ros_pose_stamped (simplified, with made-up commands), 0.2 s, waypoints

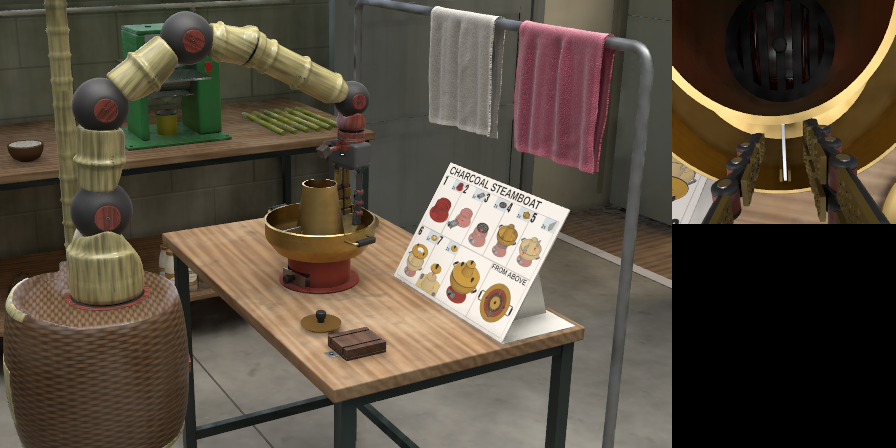R 610 90 923, -1 -1 -100, -41 91 0, 37. Base. Camera -21 -2004 1620, 26 91 -31, 96 -27 0
pose: {position: {x: 0.6096, y: 0.0897, z: 0.9225}, orientation: {x: 0.209, y: -0.978, z: 0.001, w: 0.008}}
gripper: {position: 0.0370}
base: {forward: 0.0000, left: 0.0000, turn_left: 0.000}

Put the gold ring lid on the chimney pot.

pose: {position: {x: 0.6101, y: 0.0918, z: 0.9437}, orientation: {x: 0.209, y: -0.978, z: 0.001, w: 0.007}}
base: {forward: 0.0001, left: -0.0002, turn_left: 0.000}
